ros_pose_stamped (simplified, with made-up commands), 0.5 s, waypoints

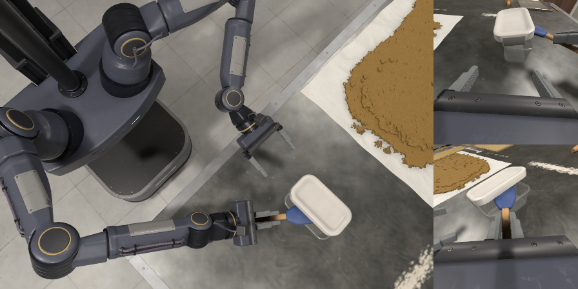R 682 134 90, 55 73 -40, 77 -63 -9, 15. L 579 266 63, 92 -4 -39, -4 -100 0, 104. Camera 593 14 1045, -17 16 -97, 71 70 -1
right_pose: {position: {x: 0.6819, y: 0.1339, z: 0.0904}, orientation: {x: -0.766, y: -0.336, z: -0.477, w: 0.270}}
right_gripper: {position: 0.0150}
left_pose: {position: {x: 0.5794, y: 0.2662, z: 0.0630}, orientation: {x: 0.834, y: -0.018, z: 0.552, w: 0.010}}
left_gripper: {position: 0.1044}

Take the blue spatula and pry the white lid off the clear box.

right_pose: {position: {x: 0.6578, y: 0.0580, z: 0.0965}, orientation: {x: -0.781, y: -0.296, z: -0.491, w: 0.247}}
right_gripper: {position: 0.0000}
left_pose: {position: {x: 0.5793, y: 0.2660, z: 0.0630}, orientation: {x: 0.834, y: -0.018, z: 0.552, w: 0.010}}
